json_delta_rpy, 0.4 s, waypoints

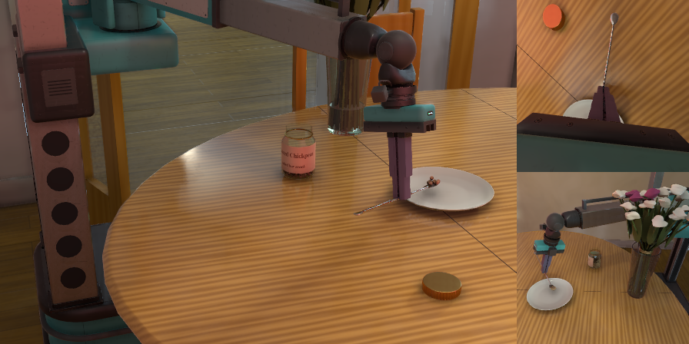R 415 -831 51, -3 -28 -96, -52 83 -22, 3. Camera -240 -1959 686, 28 86 -42, 95 -31 -1

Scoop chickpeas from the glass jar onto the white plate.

{"arm": {"position": {"x": 1.3, "y": 0.3, "z": 4.1}, "rotation": {"roll": -14.0, "pitch": -3.5, "yaw": 3.5}, "grip": 0.00}}
